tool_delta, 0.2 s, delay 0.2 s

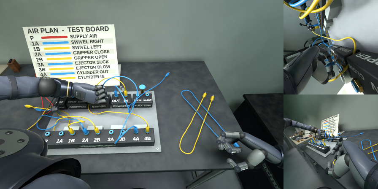R 233 424 133, -84 48 -24, -40 -26 88, 13, tips 17 27 107, 18 67 107, 6 43 75, -10 40 66, -21 39 59. L -163 458 418, 53 44 72, -79 -5 61, 1, tips 16 -34 106, 21 -57 109, 6 -45 63, -10 -44 55, -22 -42 51. Base. Head 26 49. Camera 527, 0 75 66, 100 0 0

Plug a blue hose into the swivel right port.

R500501500500500500499t500500500m500500500r500500499l501500501 L511502505500503500499t505482490i501518487m500500500r500501500l501500500 B500500500
